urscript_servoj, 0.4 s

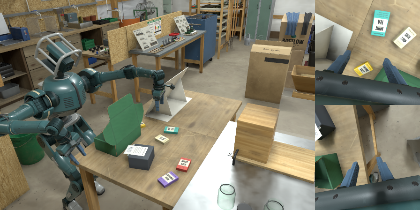R joints 114 65 -108 87 -70 77 -161, 519 -356 941, 22 26 -94, 5 -96 -26, 44. L joints 104 22 -95 44 -83 101 -145, 615 240 967, -2 3 -100, 22 -97 -3, 80. Torso joints 279. Base. Camera 1345 -950 1696, -47 75 -46, 86 51 -4
servoj([1.9921, 1.1306, -1.8815, 1.5247, -1.2276, 1.3489, -2.8026]) # right
rq_move(153) # right
servoj([1.8107, 0.3833, -1.6526, 0.7643, -1.4449, 1.7630, -2.5364]) # left
rq_move(69) # left
set_torso([0.279])
set_base([0.000, 0.000, 0.0000])

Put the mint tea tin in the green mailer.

servoj([1.9954, 1.1321, -1.8822, 1.5313, -1.2329, 1.3488, -2.7955]) # right
servoj([1.6321, 0.2995, -1.6925, 0.6432, -1.5914, 1.3632, -2.4516]) # left
set_base([0.000, 0.000, -0.0003])
